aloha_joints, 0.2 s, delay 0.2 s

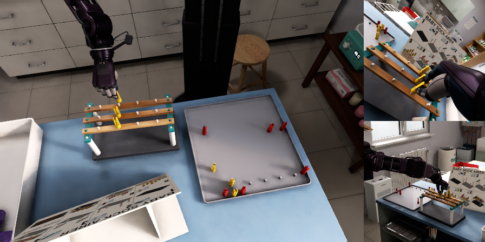R joints 102 74 -123 116 51 -39 52, 478 -281 199, 4 1 -100, 98 18 4, 0, tips 13 30 104, 13 47 106, 6 37 55, -9 35 49, -18 34 44. Torso joints 813. Base. Camera 940 -15 809, -53 -8 -84, -10 99 -3
[1.775, 1.292, -2.149, 2.022, 0.886, -0.676, 0.912, 0.00, 0.013, 0.030, 0.104, 0.013, 0.047, 0.106, 0.006, 0.037, 0.055, -0.009, 0.035, 0.049, -0.018, 0.034, 0.044, 0.813, 0.000, 0.000, 0.000]

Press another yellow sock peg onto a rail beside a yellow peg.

[1.761, 1.288, -2.148, 2.008, 0.866, -0.668, 0.924, 0.00, 0.013, 0.038, 0.102, 0.014, 0.039, 0.103, 0.006, 0.037, 0.054, -0.009, 0.035, 0.049, -0.018, 0.034, 0.044, 0.813, 0.000, 0.000, 0.000]
